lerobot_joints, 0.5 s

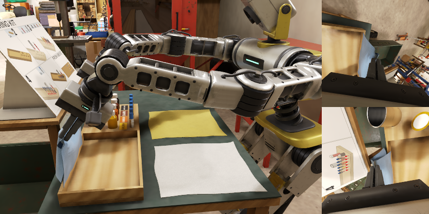R joints 99 -4 -91 38 -110 69 -37, 693 -3 169, 60 0 -80, -79 12 -60, 2. L joints 91 22 -70 40 -100 66 -86, 724 196 168, 56 -27 -79, 79 -12 60, 2. Torso joints 306. Base. Camera 649 778 453, -24 -90 -37, -96 26 -1
{"right_j1.pos": 98.6, "right_j2.pos": -4.2, "right_j3.pos": -90.8, "right_j4.pos": 37.7, "right_j5.pos": -109.5, "right_j6.pos": 68.9, "right_j7.pos": -37.4, "right_grip.pos": 2, "left_j1.pos": 90.7, "left_j2.pos": 21.7, "left_j3.pos": -69.7, "left_j4.pos": 40.2, "left_j5.pos": -99.6, "left_j6.pos": 66.0, "left_j7.pos": -86.0, "left_grip.pos": 2, "t1.pos": 306.0, "forward.pos": 0.0, "left.pos": 0.0, "turn_left.pos": 0.0}

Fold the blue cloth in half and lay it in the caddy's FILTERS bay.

{"right_j1.pos": 97.5, "right_j2.pos": 1.8, "right_j3.pos": -92.9, "right_j4.pos": 51.9, "right_j5.pos": -112.4, "right_j6.pos": 69.8, "right_j7.pos": -27.8, "right_grip.pos": 0, "left_j1.pos": 87.0, "left_j2.pos": 28.5, "left_j3.pos": -70.9, "left_j4.pos": 54.3, "left_j5.pos": -101.6, "left_j6.pos": 64.6, "left_j7.pos": -78.5, "left_grip.pos": 3, "t1.pos": 306.0, "forward.pos": 0.0, "left.pos": 0.0, "turn_left.pos": 0.0}
